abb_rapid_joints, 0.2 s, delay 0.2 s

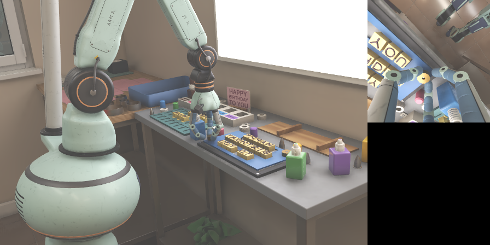R joints 7 13 135 3 24 -114, 312 -39 37, 0 0 -100, -25 97 0, 25, tips 0 -22 146, 14 8 144, -20 11 146. Torso joints 259. Base. Camera -303 -1029 471, 45 84 -31, 86 -50 -9
MoveAbsJ [6.8,12.5,135.0,2.9,24.1,-113.9], vmax, fine, tool0;
g_MoveTo 24.8;
Set_thumb [0.0,-22.1,146.1];
Set_index [13.7,8.0,143.8];
Set_middle [-20.3,11.3,146.2];
Set_torso [259.3];
Set_base [0.0,0.0,0.0];

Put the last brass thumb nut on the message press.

MoveAbsJ [6.6,12.5,135.0,2.9,24.0,-108.1], vmax, fine, tool0;
g_MoveTo 30.0;
Set_thumb [0.0,-25.6,146.4];
Set_index [16.7,10.0,143.8];
Set_middle [-23.1,12.6,146.1];
Set_base [-0.1,0.0,0.0];
